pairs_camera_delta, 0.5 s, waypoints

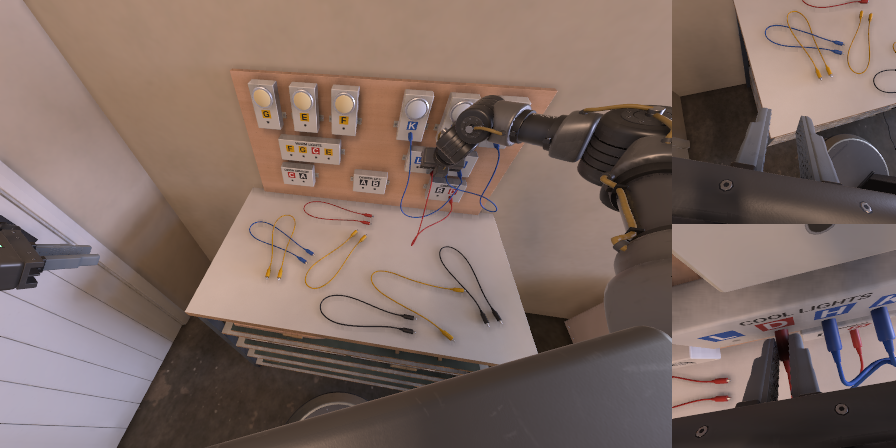R 309 -173 812, 9 10 99, 99 12 -10, 11. L -477 60 483, 39 6 92, 82 44 -37, 25. Base. Head -13 50. Camera 746, 0 -64 -77

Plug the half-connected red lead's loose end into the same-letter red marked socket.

R: position x=+0 y=+1 z=+0 rotation rx=-0.1 ry=+0.0 rz=+0.0 grip=+14 | L: position x=+0 y=+0 z=+0 | base forward=+0 left=+0 turn_left=+0.0
